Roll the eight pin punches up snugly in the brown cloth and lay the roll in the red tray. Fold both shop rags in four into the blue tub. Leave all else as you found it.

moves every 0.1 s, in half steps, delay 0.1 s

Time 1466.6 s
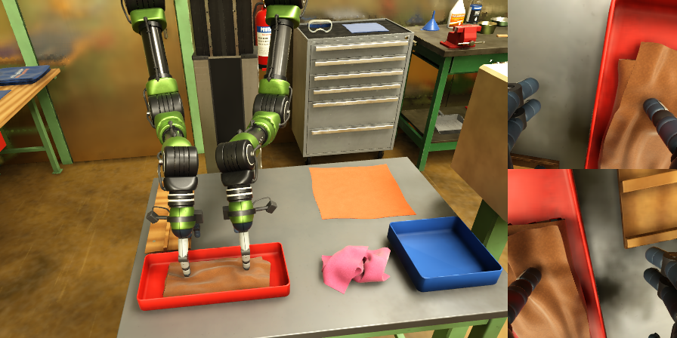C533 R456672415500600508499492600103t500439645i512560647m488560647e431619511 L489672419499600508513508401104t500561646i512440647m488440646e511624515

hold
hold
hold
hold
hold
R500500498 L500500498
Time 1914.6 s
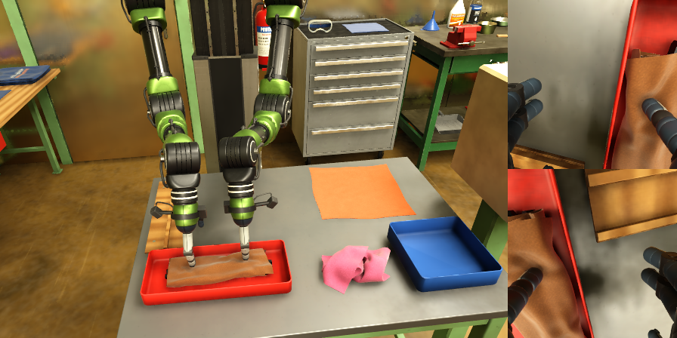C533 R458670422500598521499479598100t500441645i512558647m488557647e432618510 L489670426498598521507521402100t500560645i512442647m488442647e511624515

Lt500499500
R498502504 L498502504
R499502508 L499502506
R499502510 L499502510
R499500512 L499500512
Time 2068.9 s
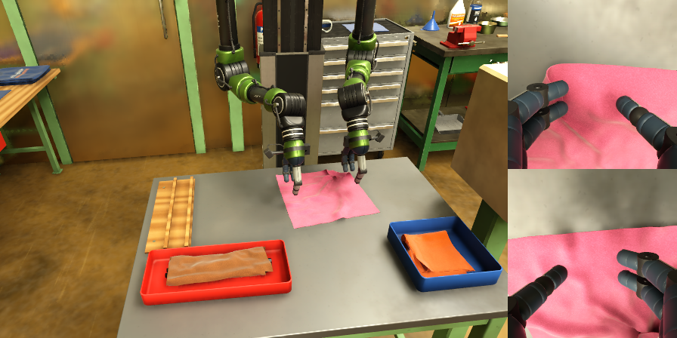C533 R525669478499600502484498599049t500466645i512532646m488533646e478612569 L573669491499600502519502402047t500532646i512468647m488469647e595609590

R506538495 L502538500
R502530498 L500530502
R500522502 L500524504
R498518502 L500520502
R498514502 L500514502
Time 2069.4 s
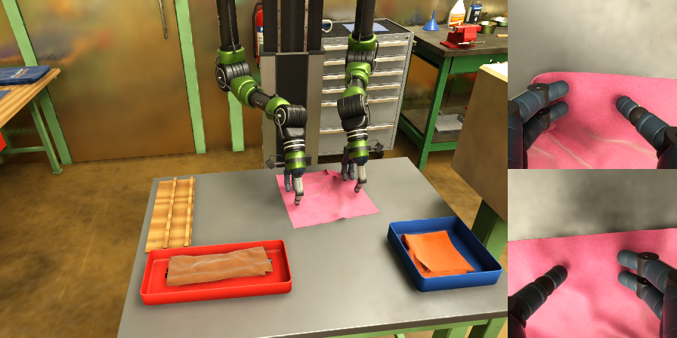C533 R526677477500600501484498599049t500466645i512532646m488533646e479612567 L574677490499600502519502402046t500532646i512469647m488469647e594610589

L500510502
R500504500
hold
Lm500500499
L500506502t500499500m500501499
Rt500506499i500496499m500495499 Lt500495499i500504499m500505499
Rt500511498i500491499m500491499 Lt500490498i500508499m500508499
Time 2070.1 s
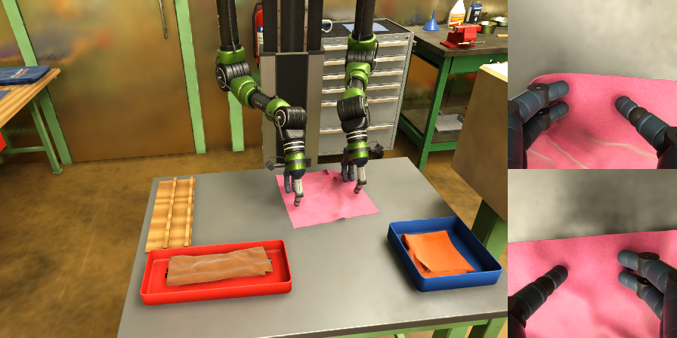C533 R526678477500600501484499599049t500467645i512533646m488533646e479612567 L574678490499600501519501402045t500532645i512469647m488469646e594610589

Rt500515496i500488498m500489498 Lt500487497i500511498m500510498
Rt500512498m500491499 Lt500489497i500509498m500509498
Rt500505500i500494500 Lt500495499i500505499m500506499
Rt500500502i500498501 Lt500499501i500502501m500502501
Rt500498501i500500501m500500501 Lt500502501i500500501m500500501
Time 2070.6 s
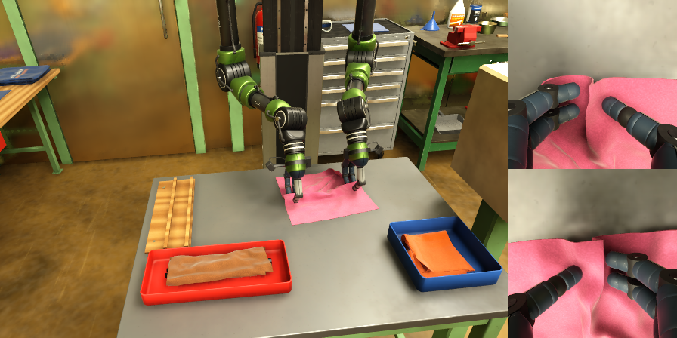C533 R526678477500600502484498599022t500482642i512521644m488521645e479612567 L574678490499600502519502402020t500518642i512480644m488481644e594610589

Rt500495501i500504501m500503501 Lt500505502i500497502m500496501
Rt500491502i500507502m500506502 Lt500508503i500494502m500493502
Rt500491502i500508502m500507502 Lt500509503i500493502m500493502
Rt500492501i500508501m500507501 Lt500508502i500493501m500495501
Rt500493501i500507501m500506501 Lt500508501i500495501m500496500
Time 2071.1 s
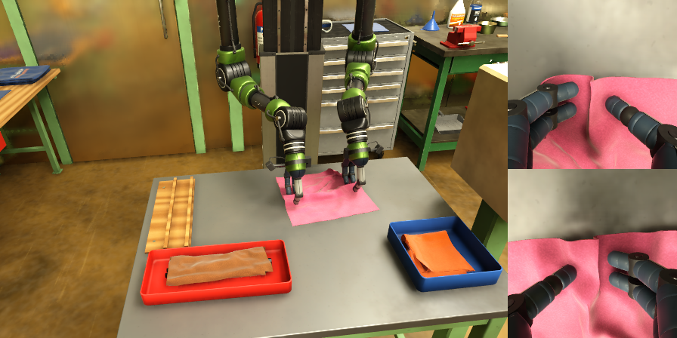C533 R526678477500600501484499599033t500475645i512524646m488525646e479612567 L574678490499600501519501402029t500523645i512477646m488476646e594610589

Rm500505501 Lt500507501i500496501m500497500
Rt500496501i500504501 Li500497501
Rt500503500i500498500m500498500 Lt500498500i500501500m500502500
Rt500512497i500490498m500490498 Lt500488497i500508498m500509498
Rt500521494i500484496m500484496 Lt500480494i500514496m500515496
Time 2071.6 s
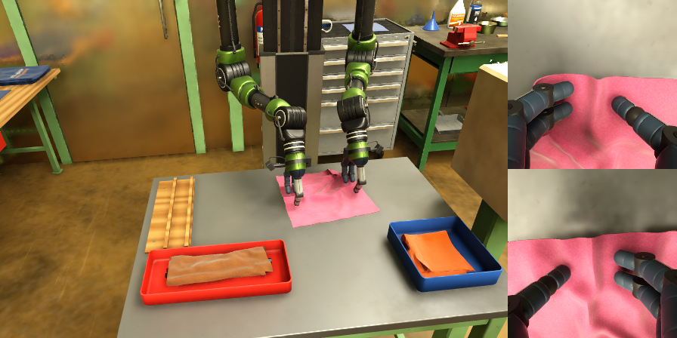C533 R526678477500600501484499599041t500470645i512529647m488528647e479612567 L574678490499600501519501402036t500527645i512474646m488474646e594610589

Rt500520493i500484496m500484496 Lt500480492i500516495m500516495
Rt500509498i500491499m500491499 Lt500490497i500509498m500509498
Rt500500502i500497501m500497501 Lt500500502i500502501m500502501
Rt500496503i500501501m500501501 Lt500504504i500498502m500498502
Rt500492503i500506502m500506502 Lt500509504i500494503m500494503
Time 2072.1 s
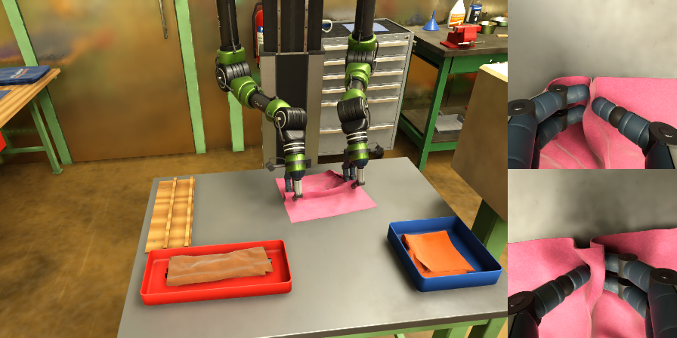C533 R526678477500600501484498599007t500489641i512513644m488512644e479612567 L574679490499600502519502402003t500509640i512488643m488489643e594610589

Rt500488503i500511502m500511502 Lt500513504i500490503m500490503
Rt500487503i500511502m500512502 Lt500513504i500489503m500489503
Ri500510502m500511502 Lt500511503i500490502m500490502
Rt500493502i500508502m500508502 Lt500509502i500493502m500493501
Rt500494501i500506501m500506501 Lt500508501i500495501m500495500
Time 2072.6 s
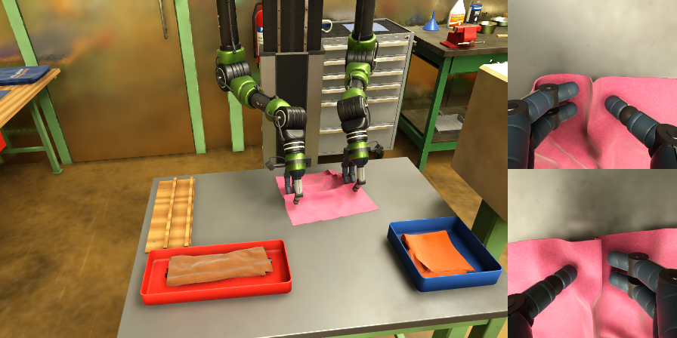C533 R526678477500600501484499599032t500476645i512524646m488525646e479612567 L574678490499600501519501402028t500522645i512477646m488477647e594610589

Li500496501m500496500
Rt500503500i500498500m500498500 Lt500497500i500502500m500503500
Rt500511497i500491498m500491498 Lt500487497i500509498m500511498
Rt500519494i500485496m500485496 Lt500479493i500515495m500517495
Rt500521492i500483495m500483495 Lt500480492i500516495m500517495
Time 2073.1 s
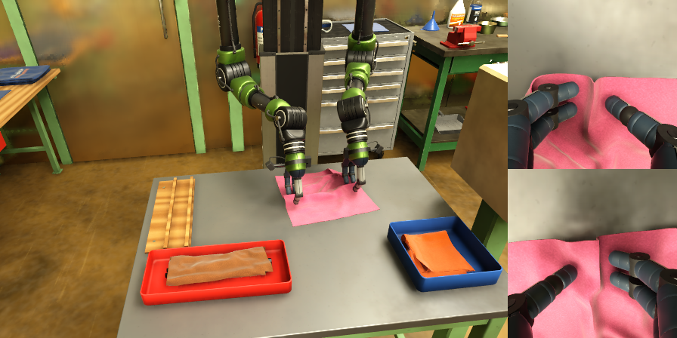C533 R526678477500600501484499599025t500480644i512522645m488522646e479612567 L574678490499600501519502402020t500518644i512481645m488481646e594610589

Rt500510497i500491498m500491498 Lt500491497i500509498m500509498
Rt500501502i500498501m500498501 Lt500501502i500502501m500501501
Rt500495504 Lt500504504i500498502m500498502
Ri500502502m500502502 Lt500505503i500498502m500497502
Rt500496502 Lt500504503i500497502m500497502
Rt500497502i500502502 Lt500503502
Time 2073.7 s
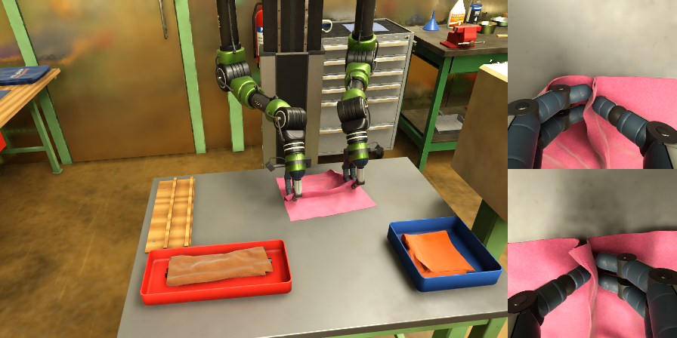C533 R526678477500600501484499599005t500490642i512512644m488512644e479612567 L574678490499600502519502402002t500509642i512490644m488490644e594610589

Rm500502501 Lt500503502i500497502m500497502
Rt500497501i500502501m500502501 Lm500498501
R498502502502500500500t500496501i500504501m500503501 Lt500504501i500496501m500497501
Rt500494501i500505501m500504501 L500504502502500500500t500506501i500495501m500495501
R500502502504500500500t500492502i500506501m500506501 L500504502504500500500t500507501i500494501m500494501
Rt500495502i500503501m500503501 L500504502506500499500t500504502i500497502m500497501
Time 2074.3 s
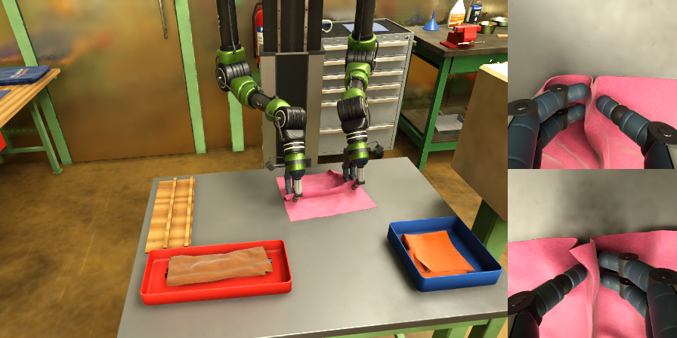C533 R526678477500600502484498599013t500485644i512515646m488515646e479612567 L574678490499600502519502402009t500513644i512487645m488487646e594610589

R500504502504500502500t500496502i500502501 L500504502506500501500t500503502m500498501
R500504502504500502500t500499501i500499500m500498500 L500504502506500501500t500499500i500501500m500502500
R500504502506500501500t500506498i500494498m500494498 L500504502506500501500t500491496i500508497m500510497
Rt500515494i500487495m500487495 L500506502506500501500t500483492i500514494m500516494
R500504502506500499500t500521490i500483493m500483493 Lt500482491i500515493m500516493
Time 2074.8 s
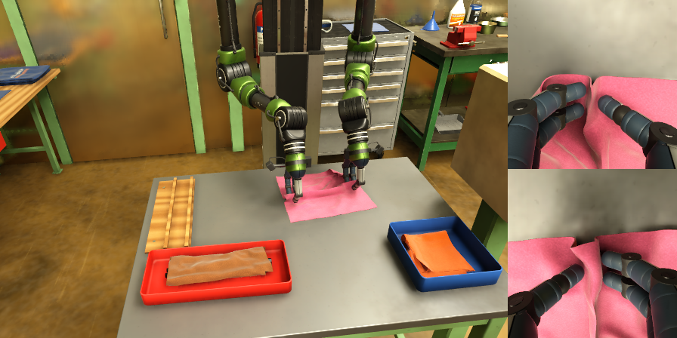C533 R526678477499600504484496599015t500484644i512516646m488516646e480612566 L574678490499600505519505402008t500512643i512487646m488487646e593610587

R500500500504500500500i500486495 Lt500487494i500511495m500511495
Rt500512494m500489496 L498498502i500510496
Rt500511495
Ri500489496 Li500511496m500511496
Rt500512494m500489496
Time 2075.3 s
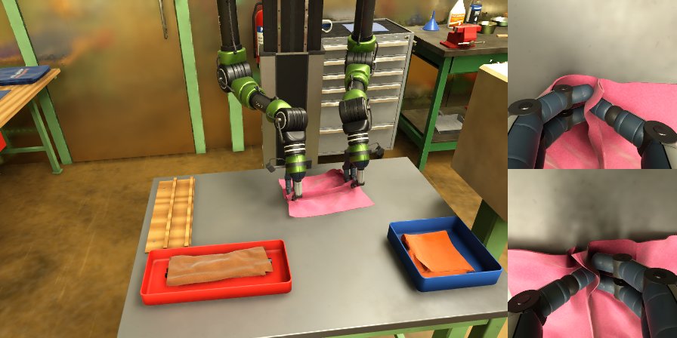C533 R526678477499600507484493598000t500494641i512508644m488508644e481612565 L574678490498600507519507402000t500505641i512493644m488494644e593610587

Lt500488494
Rt500513494 Li500511495m500511495
Ri500489495m500489495
hold
Ri500488495m500488495
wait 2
R498496502t500514493 L500496502
R498490502498500500500 L500490502498500498500
R498480502496500500500i500487495 L500480502496502498500
R498472502 L500472502
R498466502496500498500m500487494 L500466502496502498500t500487494
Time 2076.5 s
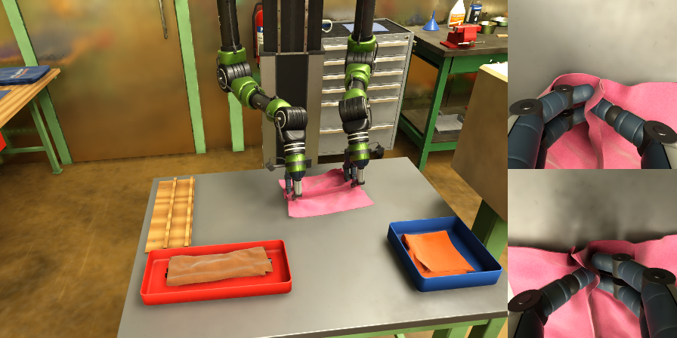C533 R526677477499600506484494598000t500494642i512508644m488508644e480612565 L574677490499600506519506402000t500505641i512493644m488494644e593610587

R498462502496500498500i500487494 L500460502496502500500
R498460502496502498500 L502458502496502500500i500512495
R498458504498504500500 L502456502498502500500t500487493m500512494
R499454508 L504454502500504500500
R499452510500504500500 L504452502
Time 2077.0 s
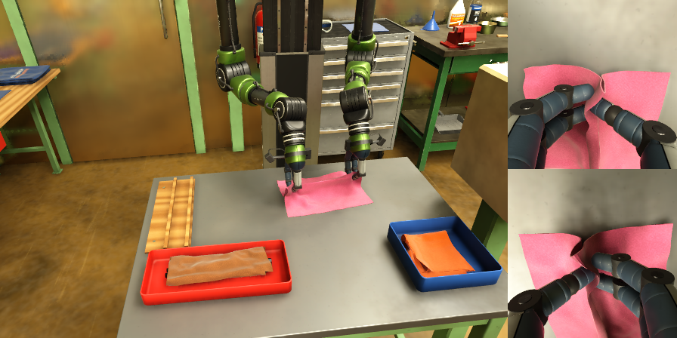C533 R526670477500600503485497599000t500494642i512508645m488508644e479612567 L574670490499600503518504402000t500505641i512493644m488494644e594610589

R499448512500504500500 L506448499500504500500
R499446514500504500500 L506446499
R497444516500504500500t500515492 L506444499
R497444516500506500500 L504446502500504498500
R498444518 L504444502
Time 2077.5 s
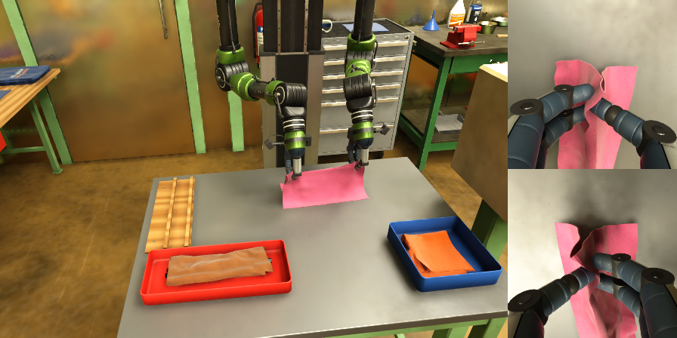C533 R526660479500600503487497599000t500494642i512508645m488508644e479612568 L575660490499600504515504401000t500505641i512493644m488494644e593610589

R500442518500506502500 L504442502500504500500
R500440522500506502500 L504438502500504500500
R500438524500506500500 L504438502500506500500
R500438526500506500500 L504438502
R500444526502506500500 L504444502500504500500
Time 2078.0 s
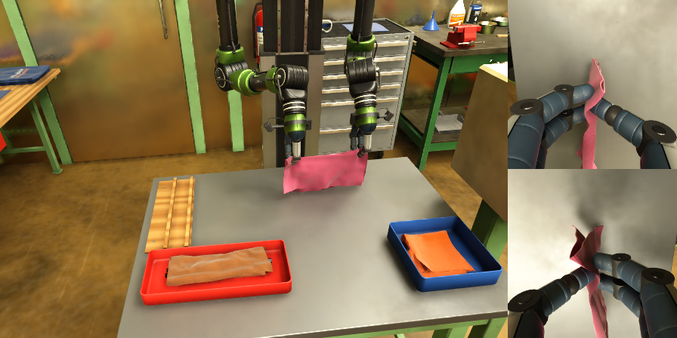C533 R526648483500600503491497600000t500494642i512508645m488508644e478612569 L576648490499600503512503401000t500505641i512493644m488494644e593610588

R500454522502506500500 L502454502500504500500
R499466516502506500500 L502466502502504500500
R499480510500506500500 L502480502502504500500
hold
hold
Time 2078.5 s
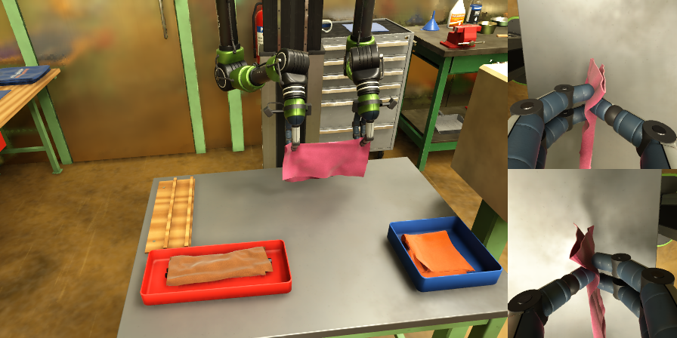C533 R526640487500600504495496600000t500494642i512508645m488508644e479612569 L577640490500600504510504401000t500505641i512493644m488494644e592611585

hold
hold
hold
hold
hold
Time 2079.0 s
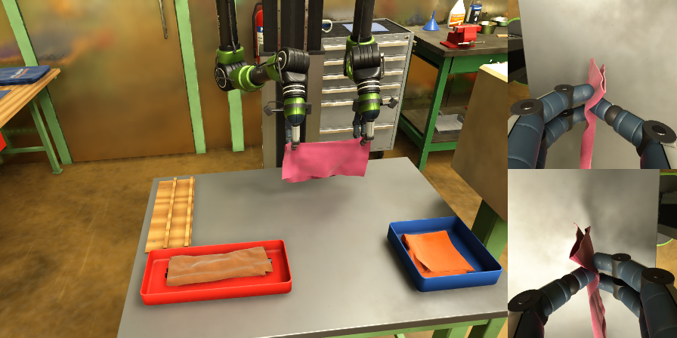C533 R526639487500600503496497600000t500494642i512508645m488508644e479612569 L577639490499600504509504400000t500505641i512493644m488494644e592611585

hold
hold
hold
hold
R497502508 L497504506498502500500
R493508515500502500500 L493510511498504500500
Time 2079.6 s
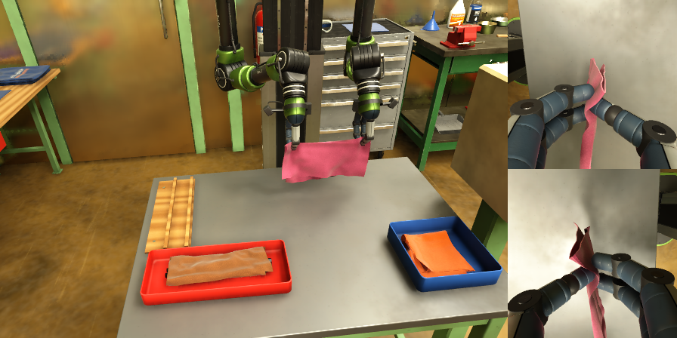C533 R526639487500600503496497600000t500494642i512508645m488508644e479612569 L577639489499600504509504400000t500505641i512493644m488494644e592611585

R490518523 L489518515500506500500
R486526529500504500500 L486526519500506500500
R485532529500504500500 L483532518500506500500
R482534528500504500500 L483534516500506500500
R482534520500504500500 L483532510
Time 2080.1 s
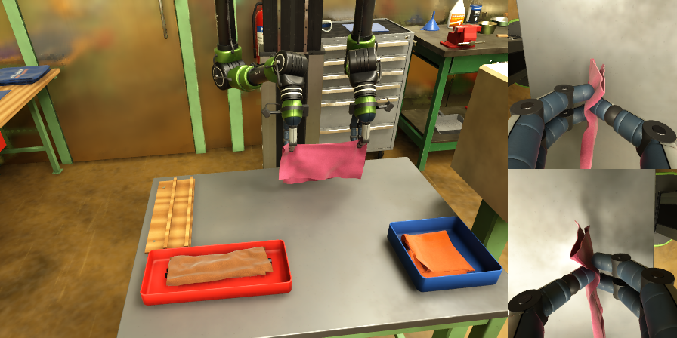C533 R524643490500600504498496600000t500494642i512508645m488508644e476612573 L575643492500600504506504400000t500505641i512493644m488494644e593610588

R483532514502504500500 L484530505502502500500
R485530507502504500500 L486528501
R488526505502504500500 L488528499504500500500
R490522499504504500500 L492524495504500500500
R494520495506502499500 L495520488504500500500
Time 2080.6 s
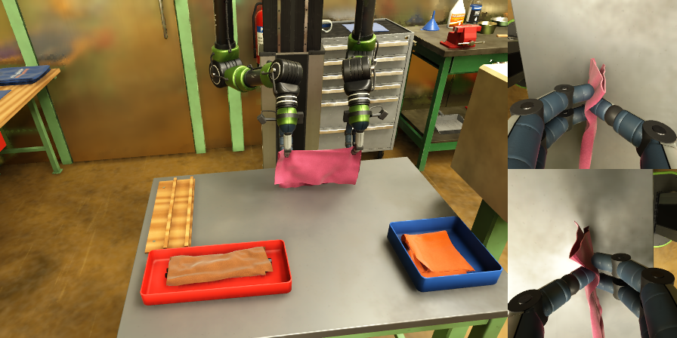C533 R521649493500600505501495600000t500494642i512508645m488508644e473612577 L572650493500600505504505400000t500505641i512493644m488494644e594610589

R495516486506502499500 L496514480504500502500
R496514478506502499500 L498512474506500501500
R498512472506502501500 L497512468506500501500
R497512468506502501500 L497514466508500499500
R497514466508502501500 L497514464508500499500
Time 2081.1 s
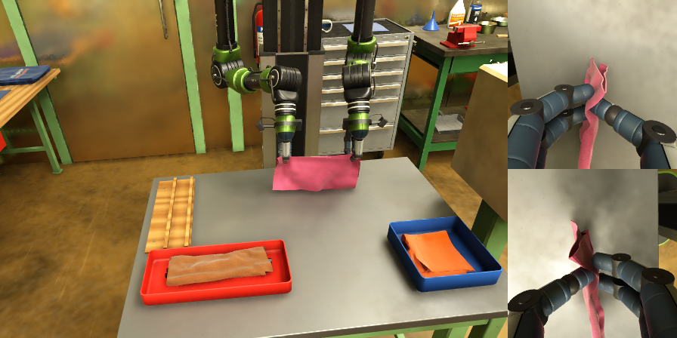C533 R520653490501600509502491600000t500494642i512508645m488508644e475612574 L571653489499600509504509400000t500505641i512493644m488494644e592611584

R497514464508502499500 L497514462510500499500
R497516462510500499500 L499516462510500501500
R497516460512500499500 L499516460512500501500
R496518458512500499500 L498518458512500501500
R496518458512500499500 L498518456512500501500
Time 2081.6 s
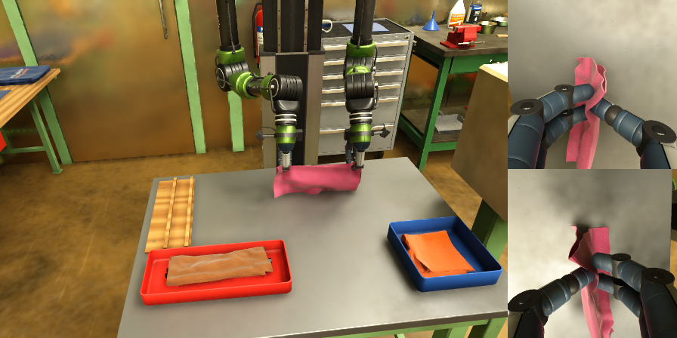C533 R520656482500599515503485599000t500494642i512508645m488508644e480612566 L570656481499599516504516401000t500505641i512493644m488494644e589612573

R496522456512500499500 L498522456512500501500
R496524456512500501500 L496524458512500501500
R496528458512500501500 L496528458512500499500
R496530458512500501500 L498528458512500499500
R497530460512500499500 L498530458512500499500
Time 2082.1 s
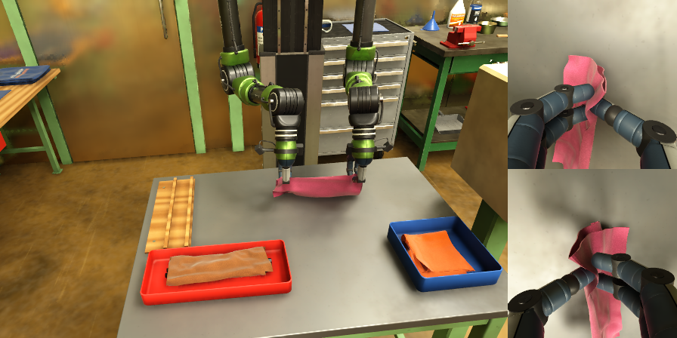C533 R519661474501597524503476597000t500494642i512508645m488508644e484611556 L570661472499597525504525403000t500505641i512493644m488494644e586612560

R499530460512500499500 L499530460512500501500
R497530462510500499500 L497532462510500501500
R497530464510500499500 L497530464510500501500
R497530466510500499500 L497530466510500501500
R497530468512500499500 L497530468512500501500
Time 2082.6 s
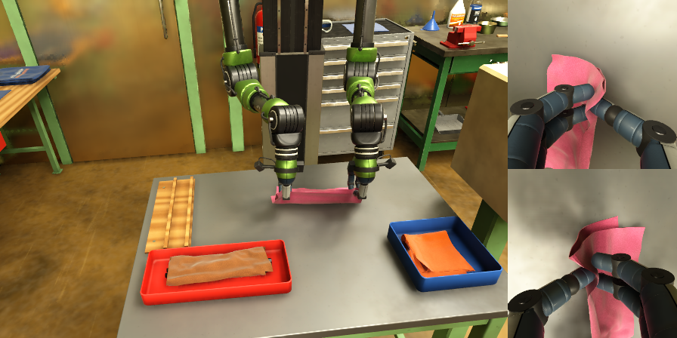C533 R519667466501595532503468595000t500494642i512508645m488508644e487609545 L569668464499594533503533406000t500505641i512493644m488494644e584610548

R497528468512500499500 L497528470512500501500
R498526472512500499500 L498526472512500501500
R498522474 L500522474
R498518476506500499500 L500518476506500499500
R498514478504500500500 L500514478504500500500
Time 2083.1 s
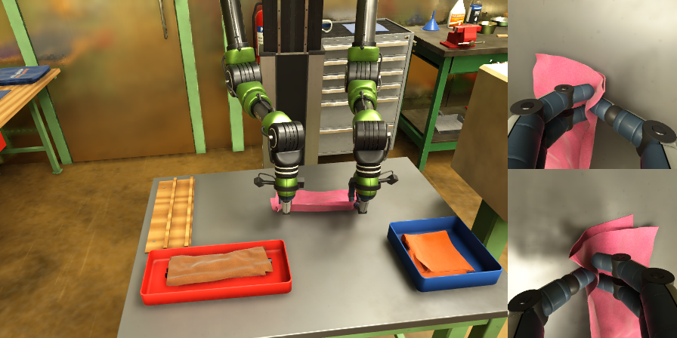C533 R518673459501591540503460591000t500494642i512508645m488508644e490605534 L569673458498591541503541409000t500505641i512493644m488494644e583607537

R498512480504500500500 L500512480504500500500
R499510484504500500500 L499510484504500500500
R499508486 L499508488
R499504492502500500500 L499504492502500500500
hold
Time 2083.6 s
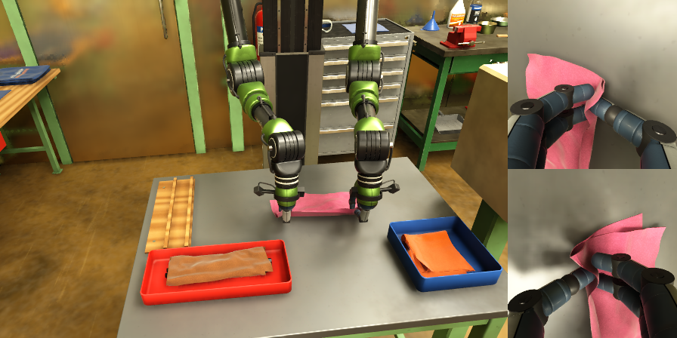C533 R518676455501590543502457590000t500494642i512508645m488508644e491601528 L569676454498590544503544410000t500505641i512493644m488494644e582605530

hold
hold
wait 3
R500498500494500501500t500514493 L500498500494500501500m500512495
R500498500488500501500t500509496i500492496m500492497 L500498500488500499500t500493497i500507497m500507497
R500496498484500501500t500496501i500502500m500502500 L500496498484500499500t500505502i500497501m500497501
